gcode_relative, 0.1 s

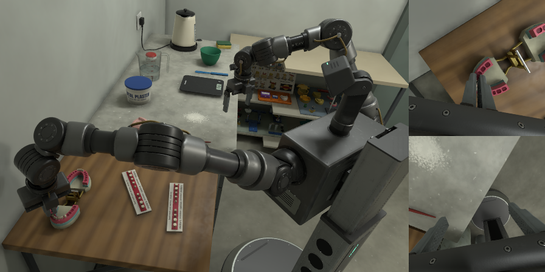R 453 61 121, 0 0 -100, 0 -100 0, 110. L 341 821 58, 17 2 -98, 10 -99 0, 5. Base. Camera -297 838 774, 61 -51 -61, -58 -81 10

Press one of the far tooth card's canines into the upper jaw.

T2 G91 G1 X-0.1 Y-0.2 Z-2.9 A0.0 B0.0 C0.0 S4.5
